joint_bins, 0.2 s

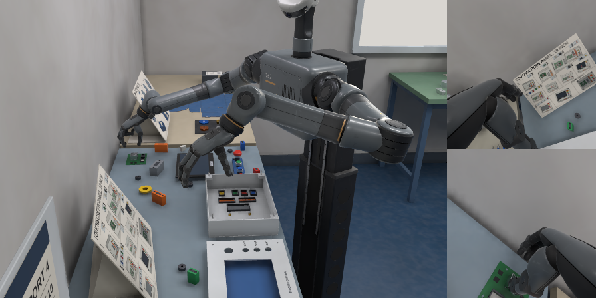R joints -16 62 6 83 57 -40 13, 441 -670 97, 1 1 -100, 92 -39 0, 46, tips 17 16 124, 26 78 125, 6 78 124, -13 40 67. L joints 28 83 -16 128 73 -71 36, 540 265 385, -1 0 -100, -97 25 1, 96, tips 17 13 122, 29 -106 123, 6 -107 125, -18 -107 121. Torso joints 761. Base. Camera 1017 1208 928, -44 -80 -41, -87 49 1

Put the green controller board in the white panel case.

137 125 122 104 141 138 108 123 128 128 128 128 128 128 128 128 128 128 128 128 127 128 129 128 128 128 128 255 128 128 128 128 128 128 128 128 128 128 128 128 128 128 128 128
